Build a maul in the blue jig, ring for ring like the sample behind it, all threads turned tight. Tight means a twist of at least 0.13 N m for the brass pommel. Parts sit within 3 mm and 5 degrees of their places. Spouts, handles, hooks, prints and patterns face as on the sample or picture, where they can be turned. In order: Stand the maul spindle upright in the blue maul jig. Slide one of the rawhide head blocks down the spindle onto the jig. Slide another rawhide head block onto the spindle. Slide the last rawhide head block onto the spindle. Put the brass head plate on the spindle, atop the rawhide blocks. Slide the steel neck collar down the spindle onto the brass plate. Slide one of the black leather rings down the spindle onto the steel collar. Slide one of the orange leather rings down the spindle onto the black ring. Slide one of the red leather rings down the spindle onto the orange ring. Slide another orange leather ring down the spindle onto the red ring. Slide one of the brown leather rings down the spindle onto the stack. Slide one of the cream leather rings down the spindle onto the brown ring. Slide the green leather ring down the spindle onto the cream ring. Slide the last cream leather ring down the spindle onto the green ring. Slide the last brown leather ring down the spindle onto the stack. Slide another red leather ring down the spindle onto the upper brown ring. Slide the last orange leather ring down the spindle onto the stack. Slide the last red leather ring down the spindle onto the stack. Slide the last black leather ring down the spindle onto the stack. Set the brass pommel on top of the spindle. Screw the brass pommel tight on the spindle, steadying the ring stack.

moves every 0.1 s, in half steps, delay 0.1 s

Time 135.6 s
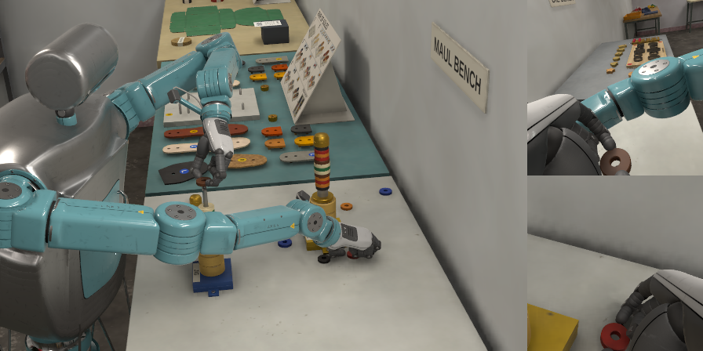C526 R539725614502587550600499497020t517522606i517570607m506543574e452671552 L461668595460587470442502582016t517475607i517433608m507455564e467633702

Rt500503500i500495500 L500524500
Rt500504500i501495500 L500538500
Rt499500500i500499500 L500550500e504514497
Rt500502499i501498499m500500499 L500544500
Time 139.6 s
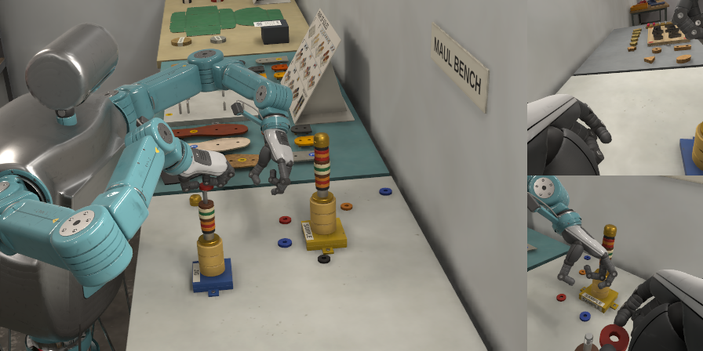C526 R464667590489587549597499525014t518526607i517566608m507545563e431639489 L491687622459587471442500581032t516486608i516421609m506456574e457646716

R498500502 L501500504
R496500517 L505502521500494500500
R492500529 L510504543500484500500
R490500532 L518508570498476500500
R492500525 L525514589498472500500
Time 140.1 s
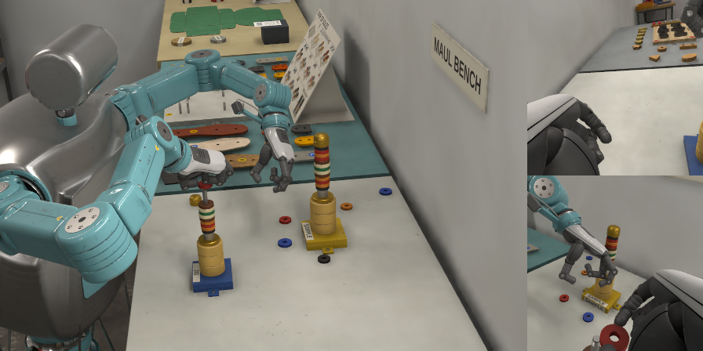C526 R463667592489587549597499525014t518526607i517566608m507545564e433638492 L492687625460587470439500580032t516486608i516421609m506456574e454647719

R496506513e508494513 L534520594500470500500
R501512504e500496502 L541524591500470500500
R500518500e502510498 L551528586500474498500
R500524500e504518497 L558532581502478498500
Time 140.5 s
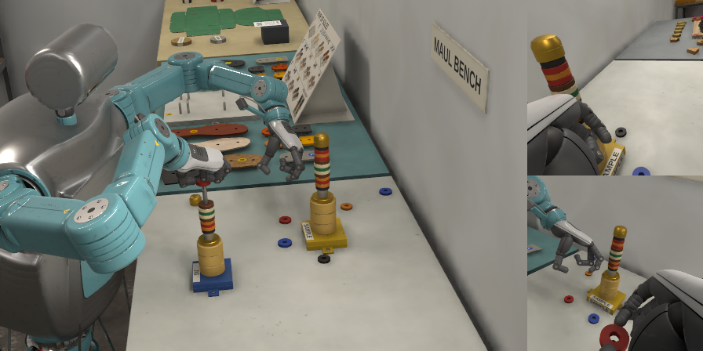C526 R462668597489587548597499525014t518526607i517566608m507545564e435637494 L498690643468586461424501565032t516486608i516421609m506456574e442650727

R502534500e504522499 L567538569502482500500
R500540500e501520496 L571540560500486500500
R500536500e504524497 L576546550500490500500
R500526500e502516498 L581548541
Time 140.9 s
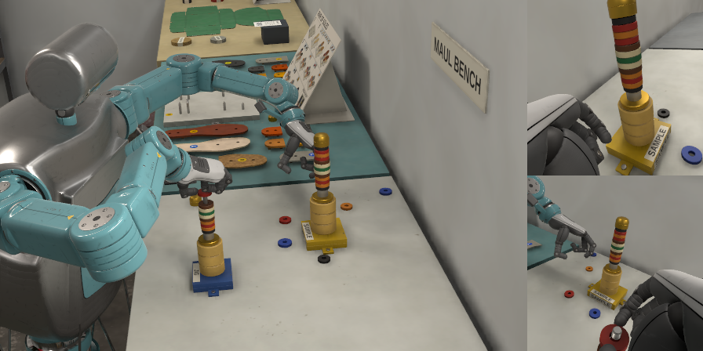C526 R462675597489587549597499525014t518526607i517566608m507545564e436641494 L514699661475586456414501552032t516486608i516421609m506456574e442652727

R500514500e502510502 L585550532
Re500502500 L585550526
L576552519
R500500500 L565550513500500498500
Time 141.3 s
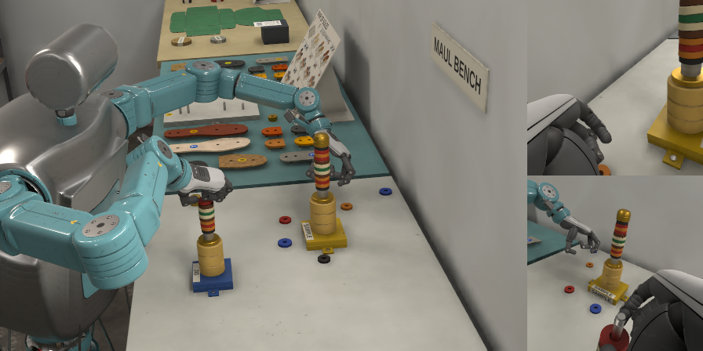C526 R461679597489587549597499525014t518526607i517566608m507545564e436644494 L531709668475586456414501550032t516486608i516421609m506456574e455655718

L543546506
L524540501502500498500
R500500500 L510522499
hold
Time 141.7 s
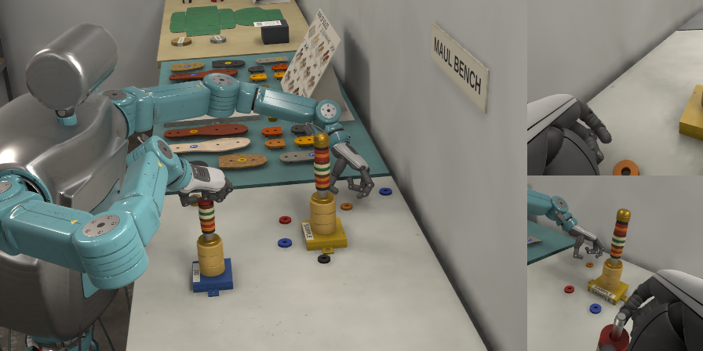C526 R462679597489587549597499525014t518526607i517566608m507545564e436643494 L541719670475586456414501551032t516486608i516421609m506456574e464662708

hold
hold
Rt500501499i501497499 L497512496t501495499i501505499
R500498500t499500500i500499500 L495524493
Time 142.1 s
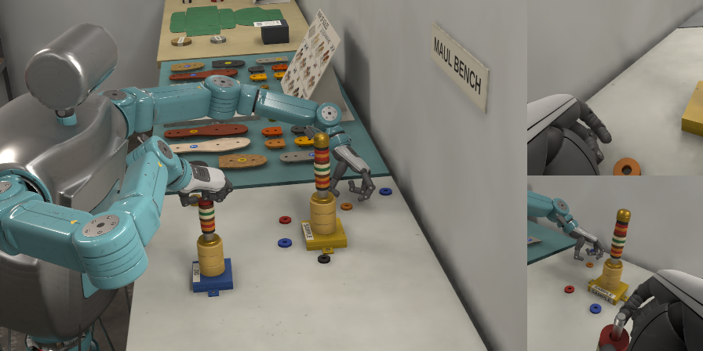C526 R462679597489587549597499525014t518526607i517566608m507545564e436643494 L541720669476587456414502551032t516486608i516421609m506456574e465662708

Rt500499500i500501500 L492528489
R501498496t500498500i500502500 L495522491t500496499i500505499
R505498479t500497500i500503500 L495514495t500496500i500505500
R512498458t500497500i500503500 Lt500497500i501505500
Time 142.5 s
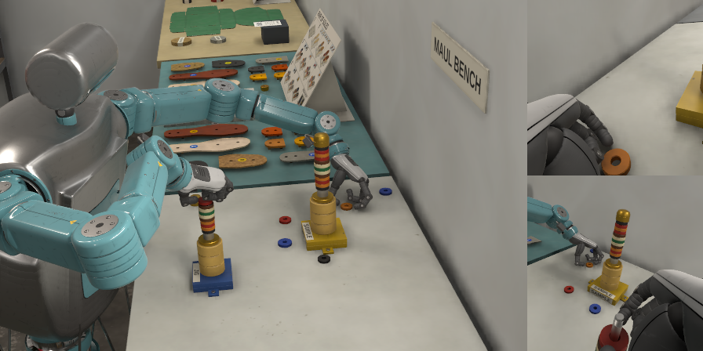C526 R462678596489587549597499525017t517525607i517568608m507545564e436643493 L540725668476587456414502551023t517480606i517428608m506456574e464664708

R517502439t498492500i498508499m500499504 Lt500498500i501505500
R526508426t498491501i498510500m500500506 Lt500498500i501505500
R532518415m499500506 Lt500497500i500505500
R538526410t500497501m499500506 Lt500496500i500505500
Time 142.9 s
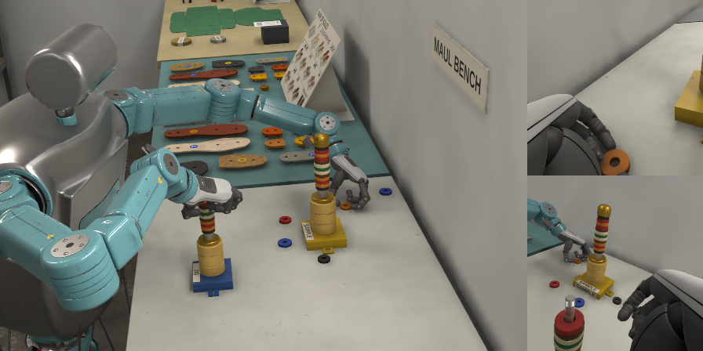C526 R466679582489587549597498525029t516516607i516577608m507544568e427646484 L540725668476587456414502551017t517477606i518434608m506456574e464664708

R539530407500500502500e438516460 Lt499500500i500501500
R538528412m500499503 L500498500t500498499i501503498m500500499
R530522429 L494482499500498500500t500495498i501505497m500500497
R521516450 L484464498500494500500t500492498i501507497
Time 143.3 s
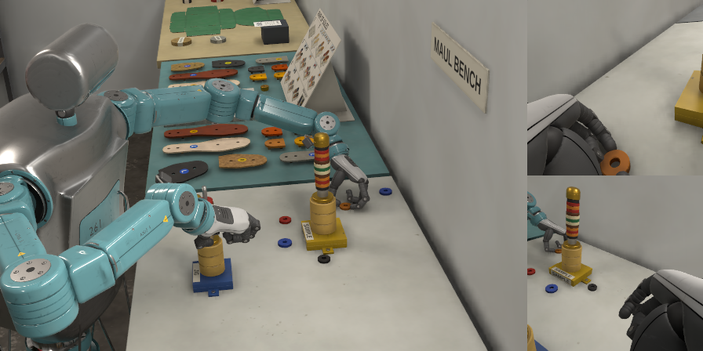C526 R473685565488586549597499525032t516514608i516579608m506544573e413650475 L540725668476587457414501551016t517476606i518435608m507456574e464664708

R510508474 L461456496500484500500t500496499i501505498m500500497
L438458489500476500500t499499499i500503499m500500497
R500500500 L418458479500474500500t500498498i501504498m500500497
L407456469498476500500i501505497m500500497
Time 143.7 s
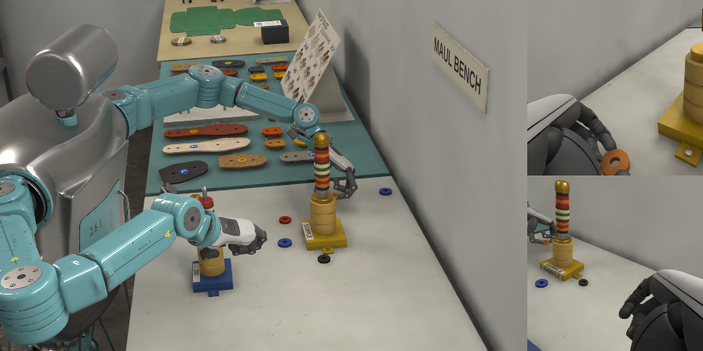C526 R476687558488586549597499525032t516514608i516579608m506543574e410652474 L530716666482587454408501539014t517475607i517435608m507456569e454658719

L407454455496482501500t500497498i501506497m500500497
L413454446t500496498i501507497m500500497
L421452441500500502500t499495498i501508497m500500497
L428450436500506502500m500500497
